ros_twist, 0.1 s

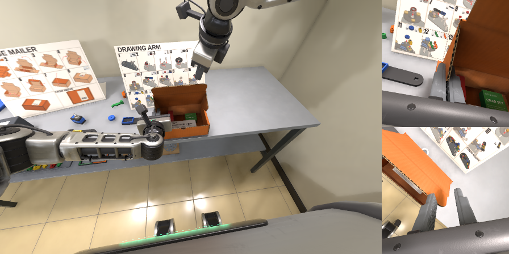R 497 -97 284, 46 7 -89, 78 -52 36, 29. L 509 76 118, 96 2 -27, 2 -100 2, 2. Base. Head -8 52. Camera 115 -11 492, 61 -9 -78, -14 -99 0

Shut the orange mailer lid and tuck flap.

right_twist: {linear: {x: 0.036, y: 0.083, z: 0.016}, angular: {x: -0.36, y: 0.15, z: 0.68}}
right_gripper: {position: 0.029}
left_twist: {linear: {x: 0.000, y: 0.000, z: 0.000}, angular: {x: 0.00, y: 0.00, z: 0.00}}
left_gripper: {position: 0.000}
cmd_vel: {linear: {x: 0.000, y: 0.000}, angular: {z: 0.00}}
head: {pan: 0.00, tilt: 0.00}
